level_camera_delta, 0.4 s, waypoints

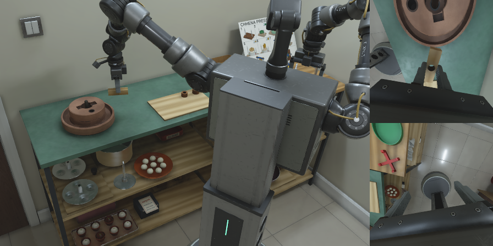R 524 685 1315, 0 100 0, 85 0 -52, 110. L -277 808 1401, 1 100 0, -18 0 98, 25. Camera 961, 2 58 82, 100 -3 0

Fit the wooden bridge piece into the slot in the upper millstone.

R500500500500500500500 L374499455500454501487
